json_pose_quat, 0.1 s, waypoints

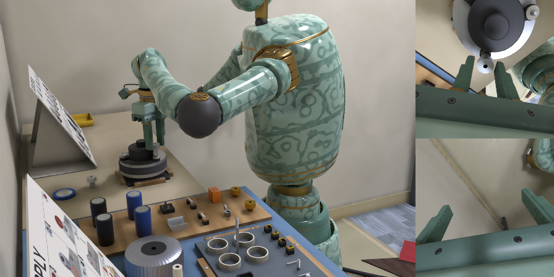R 34 -523 752, -2 -1 -100, 0 100 -1, 110. L 422 231 929, 0 0 -100, -60 -80 0, 33. Base. Camera 269 1375 1328, 1 -95 -32, -100 0 -3
{"right": {"position": [0.034, -0.523, 0.752], "rotation": [0.008, 0.001, -1.000, 0.006], "gripper": 0.110}, "left": {"position": [0.422, 0.231, 0.929], "rotation": [0.001, -0.949, 0.316, 0.003], "gripper": 0.033}, "base": [0.000, 0.000, 0.000]}

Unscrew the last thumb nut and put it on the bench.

{"right": {"position": [0.034, -0.523, 0.753]}, "left": {"position": [0.423, 0.231, 0.929], "rotation": [0.001, -0.950, 0.313, 0.003], "gripper": 0.000}}
